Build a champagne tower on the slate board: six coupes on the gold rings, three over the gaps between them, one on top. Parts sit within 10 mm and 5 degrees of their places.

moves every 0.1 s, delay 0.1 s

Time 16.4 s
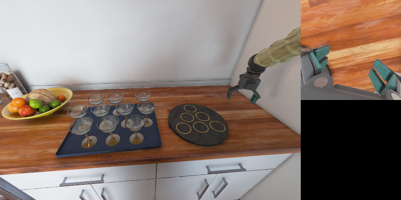C534 R637602398501600499591499458112e592495298

hold
R499498500
R499494500e500495500
R500489500e500488500
R500483500e500483501
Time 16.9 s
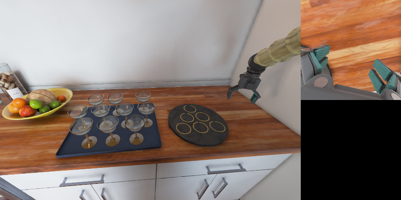C534 R637601398501600499591499458112e592496298

R499479500e500480500
R499475500e500478499
R500473500e499477499
R500476500e500478499
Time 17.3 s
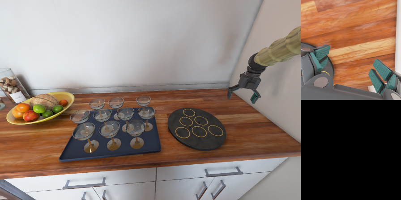C534 R637600398501600499591499458112e592496298

R499479500e500479500
R500480500e500479500
R500479500e500479500
R500478500e500479500
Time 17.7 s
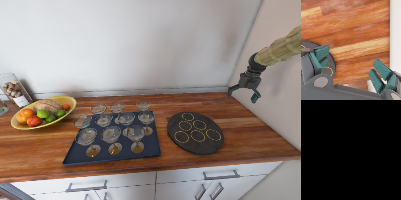C534 R637600398501600499591499458112e592496298

R499478500e500479500
R499479500e500479500
R500481499e500480500
R500480500e500480500
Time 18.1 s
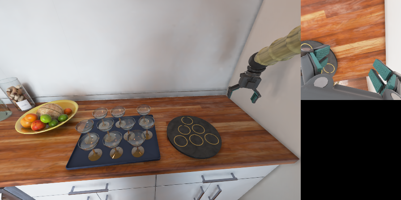C534 R637600398501600499591499458112e592496298

R500480500e500480500
R500479500e500479500
R499479500e500479500
R499479500e500479500
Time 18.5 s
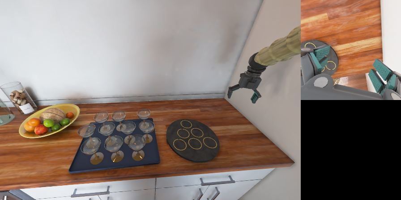C534 R637600398501600499591499458112e592495298

R500479500e500479500
R500480500e500479500
R499483500e500480501
R499489500e500485501
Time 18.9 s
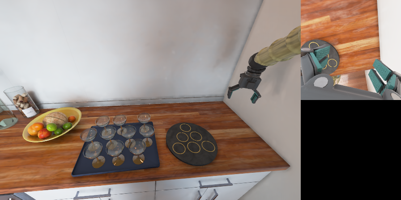C534 R637601398501600499591499458112e592496298

R500495500
hold
hold
hold
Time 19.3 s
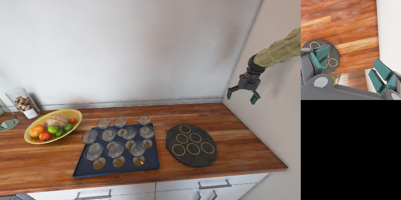C534 R637602398501600499591499458112e592495298

hold
R499492500
R498487500
R492488500
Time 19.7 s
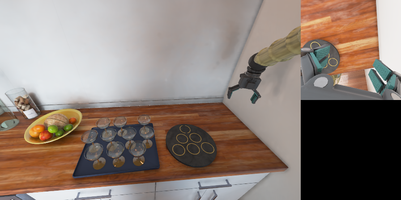C534 R637600398501600499591499458112e592495298

R484495500
R474505500
R465515500
R459522501
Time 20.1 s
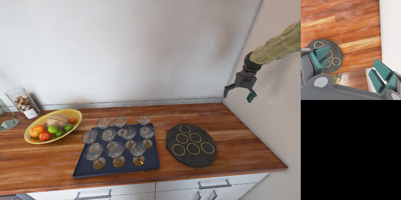C534 R629600398501600500591499458112e588492297

R455526501
R455527500
R456526500
R456526500
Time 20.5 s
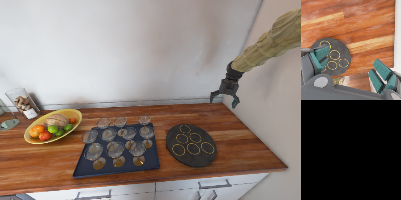C534 R610611399501600499591499458112e578492300

R458527500501501501500
R464525500
R471522500
R482517500
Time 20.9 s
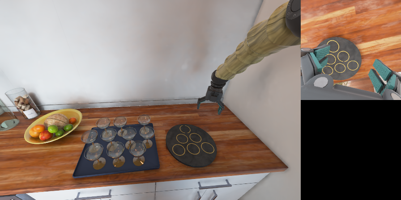C534 R593623399500600500590500457112e569494304

R491513500
R497507500
hold
hold
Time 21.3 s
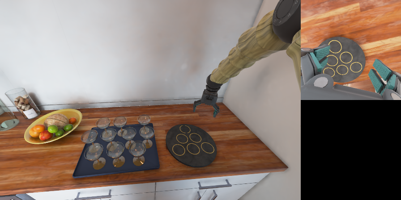C534 R590628399500600500590500457112e566496306

hold
hold
B500500501
B500500511
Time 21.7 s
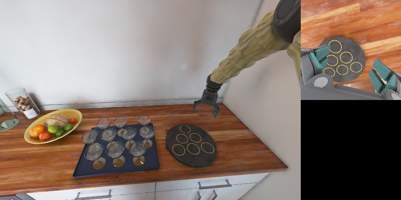C534 R590627399500600500590500457112e567496306

B500500529
R498500501 B500500545
R496500502 B500500551
B500500546
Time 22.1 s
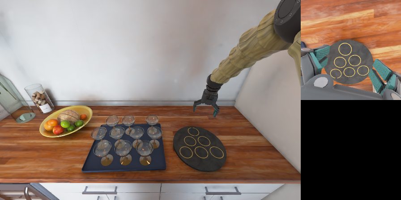C534 R590627399500600500590500457112e569496305

B500500533
B499500516
R503499499500500500500 B495500513
R502500499 B488500526
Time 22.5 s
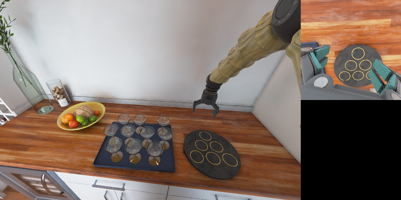C534 R589627399500600500590500457112e566496306

R498499499 B480499543
R495498499 B473499556
R495498500 B470498562
B470498564
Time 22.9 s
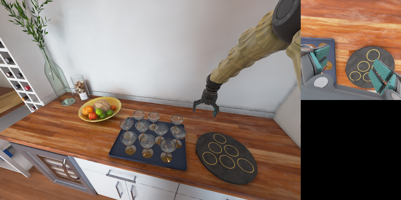C534 R590627399500600500590500457112e570496306

B472498559
B476499548
R501500499 B483499533
B492500515
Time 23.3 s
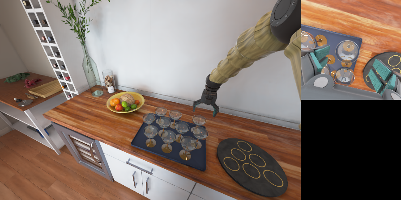C534 R589627399501600500590499457112e568496307

R504501500
hold
hold
R498498499
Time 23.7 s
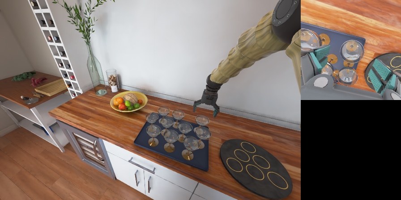C534 R590628399500600500590500457112e566496306

hold
hold
hold
hold
